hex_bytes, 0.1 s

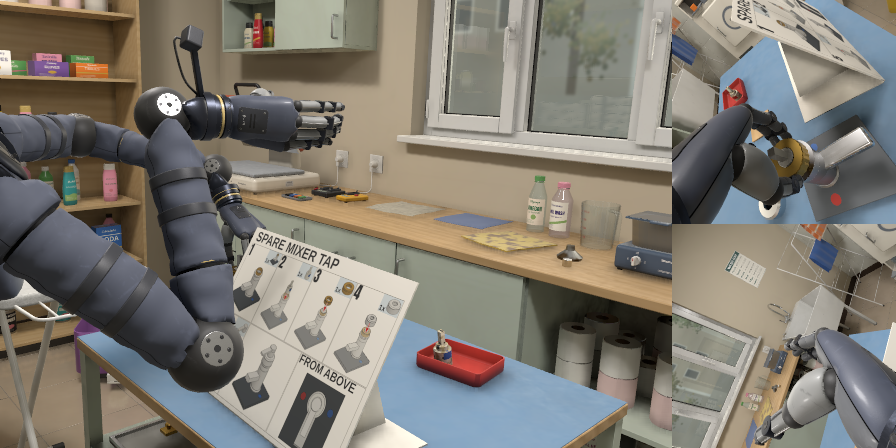R -50 24 983, 40 -10 91, 91 16 -38, 96, tips 15 -12 123, 21 106 124, 4 106 125, -13 107 122, -28 104 102. L -191 380 1301, 0 100 1, -73 -1 69, 43, tips 15 -18 124, 24 -76 125, 6 -76 125, -10 -43 56, -22 -42 51. Base. Camera 527, 1 21 98, 100 -3 0

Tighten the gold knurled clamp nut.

8008008008008008000008008008008008008008008008008008008008008008008008008008077F1A8BB597FD81A80E8027EF80E800800800800800800800800800800800800
